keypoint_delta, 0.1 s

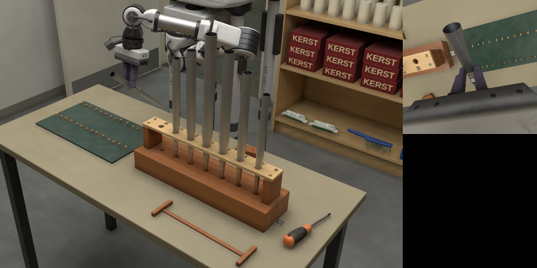R -227 695 1492, -11 98 -14, -78 0 62, 19. Base. Camera 933, 1 51 86, 100 -1 0

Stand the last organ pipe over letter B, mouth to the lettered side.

R539454509447469439455469432 B500500500
